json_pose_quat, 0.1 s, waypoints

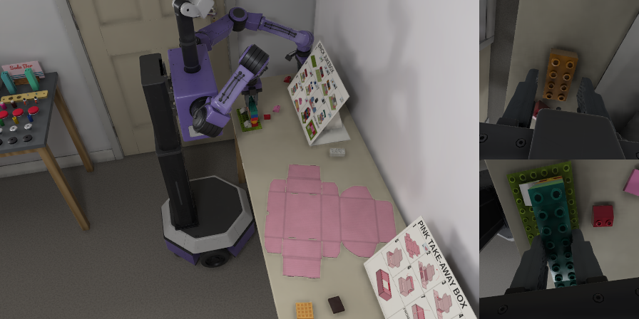R 298 66 103, 0 0 -100, 100 -1 0, 30. L 614 294 37, 0 0 -100, 9 -100 0, 48. Base. Camera 2 -1501 1479, 9 66 -74, 98 -20 -5
{"right": {"position": [0.298, 0.066, 0.103], "rotation": [0.000, -0.710, -0.704, -0.002], "gripper": 0.030}, "left": {"position": [0.614, 0.294, 0.037], "rotation": [0.001, -0.999, -0.047, 0.001], "gripper": 0.048}, "base": [0.000, 0.000, 0.000]}

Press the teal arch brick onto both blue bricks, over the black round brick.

{"right": {"position": [0.299, 0.066, 0.103], "rotation": [0.000, -0.708, -0.707, 0.000], "gripper": 0.021}, "left": {"position": [0.614, 0.294, 0.017]}}
